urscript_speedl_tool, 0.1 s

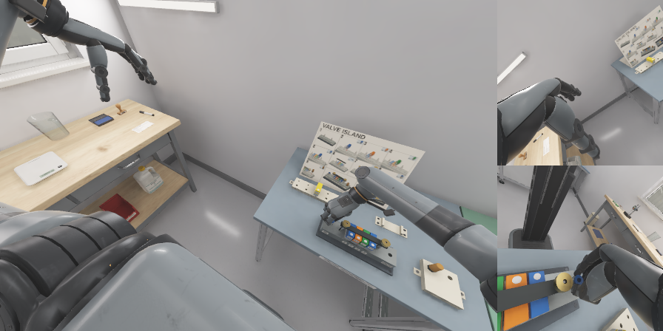R 337 644 294, 1 100 1, -97 1 -24, 12, tips 17 31 123, 25 62 125, 6 57 124, -14 43 56. L -295 168 421, 0 100 0, -51 0 -86, 96, tips 17 13 122, 29 -106 123, 6 -107 125, -18 -107 121. Base. Camera 721, 0 73 68, 100 0 0

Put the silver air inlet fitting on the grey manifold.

speedl(in_tool([0.001, -0.001, -0.004, -0.01, 0.02, 0.21]), a=5) # right
rq_move(217) # right
set_thumb([0.000, 0.000, 0.000]) # right
set_index([0.000, 0.000, 0.000]) # right
set_middle([0.000, 0.000, 0.000]) # right
set_ring([0.000, 0.000, 0.000]) # right
speedl(in_tool([0.000, 0.000, 0.000, 0.00, 0.00, 0.00]), a=5) # left
rq_move(0) # left
set_thumb([0.000, 0.000, 0.000]) # left
set_index([0.000, 0.000, 0.000]) # left
set_middle([0.000, 0.000, 0.000]) # left
set_ring([0.000, 0.000, 0.000]) # left
set_base([0.000, 0.000, 0.00])
